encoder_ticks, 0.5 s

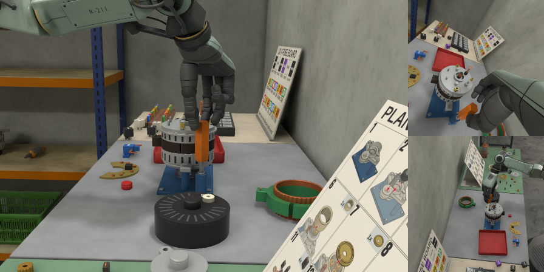R joints 42 25 74 35 -88 -71, 584 -287 169, 0 0 -100, 85 52 0, 40, tips 20 26 149, 31 86 150, 8 86 150, -13 49 80. Torso joints 817. Base. Camera 238 -950 323, 45 86 -25, 89 -46 2
2526,2334,2894,2450,1050,1238,40,20,26,149,31,86,150,8,86,150,-13,49,80,817,0,0,2048

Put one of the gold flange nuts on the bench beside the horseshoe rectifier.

2505,2344,2944,2445,1010,1291,40,20,26,149,31,85,150,8,86,150,-13,49,80,817,0,0,2048
